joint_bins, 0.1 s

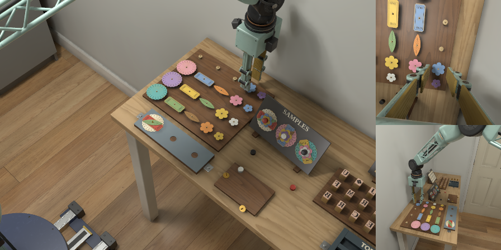R joints 23 64 66 0 49 -113, 941 -388 67, 0 0 -100, 100 0 0, 48. Torso joints 207. Base. Camera 75 -902 1185, 43 40 -81, 67 -74 -1

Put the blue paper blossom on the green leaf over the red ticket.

128 128 128 128 128 129 69 128 128 128 128
